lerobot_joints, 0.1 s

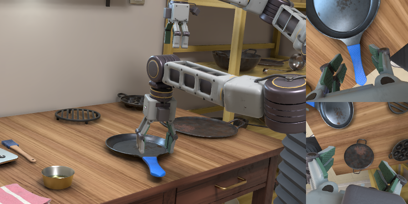R joints 15 106 0 102 109 -101 12, 440 -548 320, 0 0 -100, 0 -100 0, 112. L joints 78 -6 -82 62 -103 86 -20, 570 -197 71, 1 -10 -99, -100 -5 0, 72. Torso joints 250. Camera 881 1061 499, -22 -95 -23, -97 21 8
{"right_j1.pos": 14.5, "right_j2.pos": 106.4, "right_j3.pos": -0.1, "right_j4.pos": 101.9, "right_j5.pos": 108.9, "right_j6.pos": -100.7, "right_j7.pos": 11.6, "right_grip.pos": 100, "left_j1.pos": 77.8, "left_j2.pos": -6.4, "left_j3.pos": -82.0, "left_j4.pos": 61.6, "left_j5.pos": -103.3, "left_j6.pos": 86.4, "left_j7.pos": -20.0, "left_grip.pos": 65, "t1.pos": 250.0}

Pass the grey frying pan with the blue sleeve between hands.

{"right_j1.pos": 14.5, "right_j2.pos": 106.5, "right_j3.pos": -0.1, "right_j4.pos": 101.9, "right_j5.pos": 108.9, "right_j6.pos": -100.7, "right_j7.pos": 11.6, "right_grip.pos": 100, "left_j1.pos": 76.9, "left_j2.pos": -6.9, "left_j3.pos": -82.7, "left_j4.pos": 59.9, "left_j5.pos": -103.7, "left_j6.pos": 85.0, "left_j7.pos": -22.4, "left_grip.pos": 65, "t1.pos": 250.0}
